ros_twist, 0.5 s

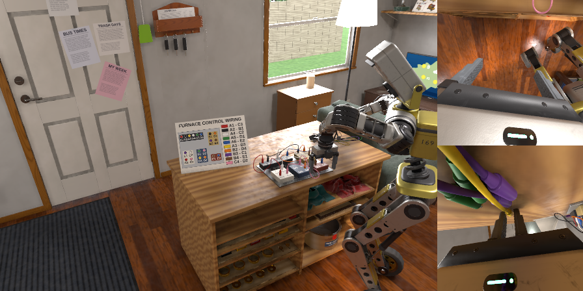R 516 -415 16, 70 32 -64, -41 91 0, 17. L 331 190 169, 0 0 -100, -72 -70 0, 110. Base. Camera 78 1572 990, 46 -77 -45, -87 -49 -5

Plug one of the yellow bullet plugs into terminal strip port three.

right_twist: {linear: {x: -0.009, y: -0.004, z: 0.000}, angular: {x: 0.00, y: 0.00, z: 0.00}}
right_gripper: {position: 0.000}
left_twist: {linear: {x: 0.000, y: 0.000, z: 0.000}, angular: {x: 0.00, y: 0.00, z: 0.00}}
left_gripper: {position: 0.110}
cmd_vel: {linear: {x: 0.000, y: 0.000}, angular: {z: 0.000}}
